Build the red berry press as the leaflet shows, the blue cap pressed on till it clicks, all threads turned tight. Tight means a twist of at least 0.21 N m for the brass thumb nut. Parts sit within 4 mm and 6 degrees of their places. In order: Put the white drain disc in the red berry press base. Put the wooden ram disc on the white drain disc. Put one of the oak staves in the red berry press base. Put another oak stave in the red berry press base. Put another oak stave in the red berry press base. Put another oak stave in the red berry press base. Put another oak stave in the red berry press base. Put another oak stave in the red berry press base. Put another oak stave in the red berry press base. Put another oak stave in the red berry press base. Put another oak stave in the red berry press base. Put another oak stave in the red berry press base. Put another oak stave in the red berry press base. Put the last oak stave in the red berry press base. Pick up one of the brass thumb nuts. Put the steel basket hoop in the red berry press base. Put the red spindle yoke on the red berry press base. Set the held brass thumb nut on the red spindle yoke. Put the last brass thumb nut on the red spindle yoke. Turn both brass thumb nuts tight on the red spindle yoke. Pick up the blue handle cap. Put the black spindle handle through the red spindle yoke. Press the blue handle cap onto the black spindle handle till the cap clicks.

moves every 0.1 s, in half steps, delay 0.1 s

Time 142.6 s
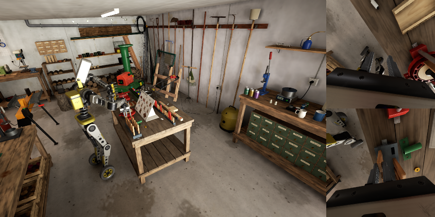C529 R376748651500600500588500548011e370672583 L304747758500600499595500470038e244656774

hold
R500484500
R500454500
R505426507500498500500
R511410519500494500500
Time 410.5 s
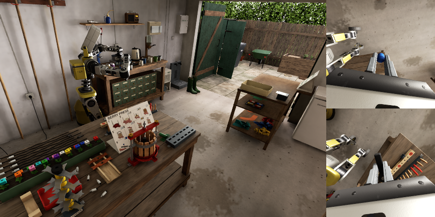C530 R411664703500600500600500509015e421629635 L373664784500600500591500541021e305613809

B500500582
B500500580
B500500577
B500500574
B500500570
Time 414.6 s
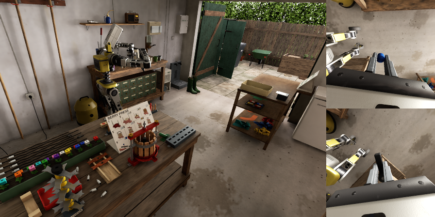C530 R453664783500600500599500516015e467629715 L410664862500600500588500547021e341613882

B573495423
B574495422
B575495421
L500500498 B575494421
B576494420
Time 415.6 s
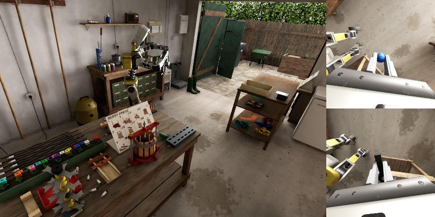C530 R519664754500600500591500458015e492629690 L528664843500600500600500490021e482613899

B573494423
B571495425
B569496427
B567496429
B565496432
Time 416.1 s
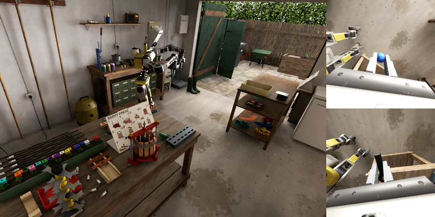C530 R539664730500600500577500436015e497629677 L570664815500600500594500465021e534613883

B563496434
B560496437
B557497440
B554498444
B550498447
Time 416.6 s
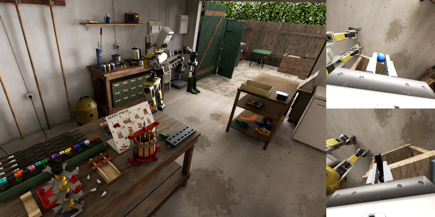C530 R553664704500600500560500420015e500629662 L603664779500600500583500444021e585613853

L500500502 B547498451
R500500500 B543498454
B539498459
B535499463
B531499467
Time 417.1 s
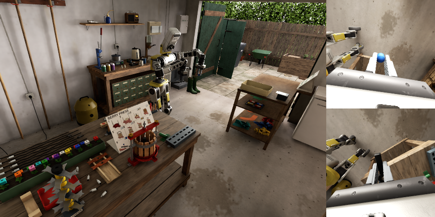C530 R559664682500600500544500410015e499629649 L622664747500600500571500430021e621613819

B527499472
B522499477
B518500481
R500498502 B514500486
L500500504 B509500491
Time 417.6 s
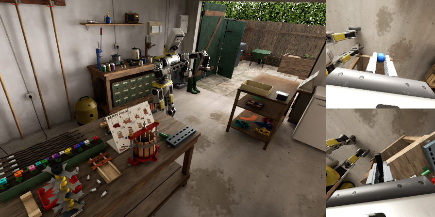C530 R561664672500600500536500407015e498629644 L628664731500600500565500424021e634613803

L500500502 B504500495
hold
hold
hold
hold
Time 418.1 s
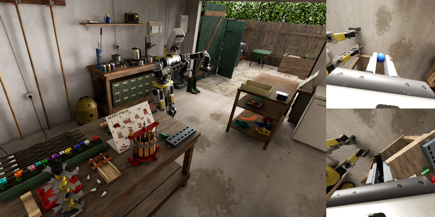C530 R561664671500600500536500407015e497629644 L629664730500600500565500424021e635613801

hold
B504500499
B509500498
B516500496
B522500495
B527500494
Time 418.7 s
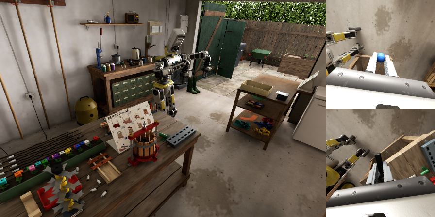C530 R563664669500600500535500406015e500629642 L631664727500600500564500423021e638613799

B532500493
B538500491
B543499490
B547499489
B552499488
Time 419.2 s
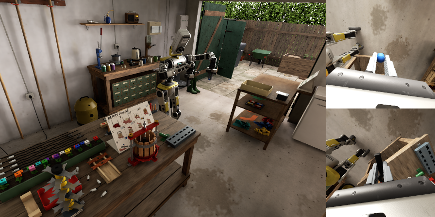C530 R576664655500600500532500405015e513629628 L646664711500600500562500421021e657613780

B556500487
B560500486
B563499485
B566499485
B569499484
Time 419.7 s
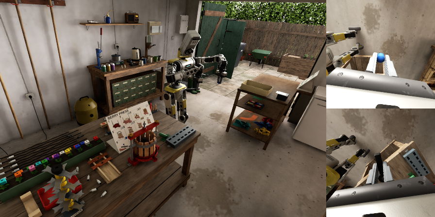C530 R593664635500600500528500404015e528629613 L666664688500600500558500418021e678613759

B571499484
B573499483
B574499483
B574499483
B575498483
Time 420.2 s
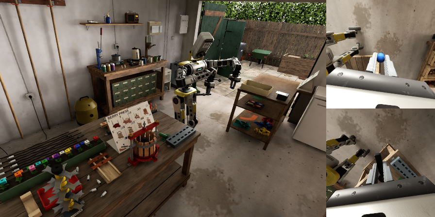C530 R614664607500600500522500402015e548629589 L691664655500600500553500415021e707613725

B575498483
B574499483
B573499483
B572499483
B570499484
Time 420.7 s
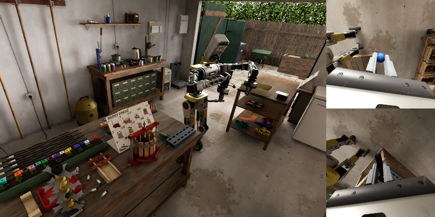C530 R635664576500600500515500401015e568629563 L714664619500600500547500412021e735613688

B567499484
B564499485
B561499486
B557499487
B553500488
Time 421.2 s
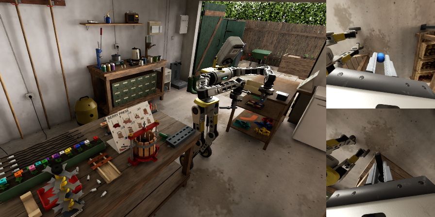C530 R653664545500600500509500400015e586629534 L735664583500600500542500409021e761613648

B548500489
B544500490
B539499491
B534499492
B529500493
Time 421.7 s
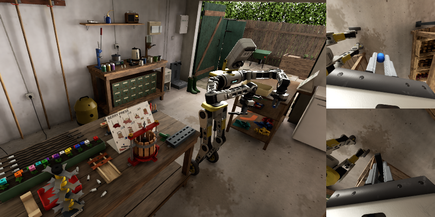C530 R663664526500600500505500400015e595629518 L746665560500600500538500408021e775613625

B523500494
B517500496
B511500498
B506500499
hold
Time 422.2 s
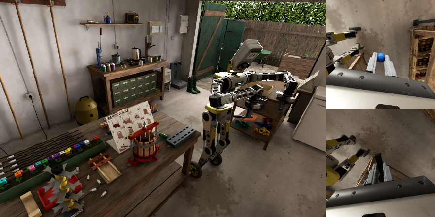C530 R667664517500600500504500400015e599629512 L751664551500600500537500407021e780613617

hold
hold
B502500498
B506500495
B510500490
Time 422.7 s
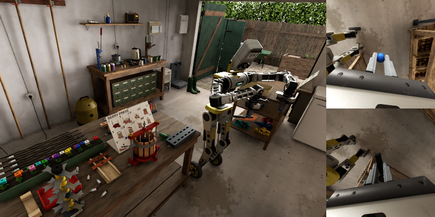C530 R667664517500600500503500400015e599629512 L751664550500600500536500407021e780613615

B515500484
B519500479
B524499474
L500500498 B528499469
B533499464
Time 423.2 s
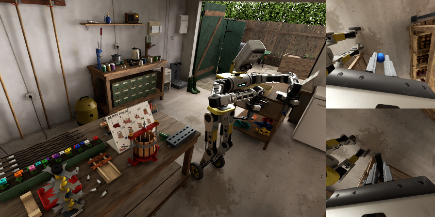C530 R665664509500600500496500400015e595629508 L750664536500600500529500404021e785613596

B537499460
R498500500 B541498456
B544498452
L498500498 B548498447
B552497443
